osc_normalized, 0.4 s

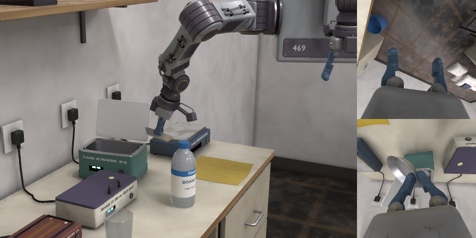R 37 -483 181, -23 -29 -93, 96 -22 -17, 2. L 311 -24 414, 0 0 -100, 0 100 0, 72. Base. Camera 1510 -378 660, -96 -3 -29, -3 100 1

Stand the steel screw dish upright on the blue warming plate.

[-0.169, 0.310, -0.107, 0.280, 0.315, 0.128, 1.00, 0.000, 0.000, 0.000, 0.000, 0.000, 0.000, -1.00, 0.000, 0.000, 0.000]
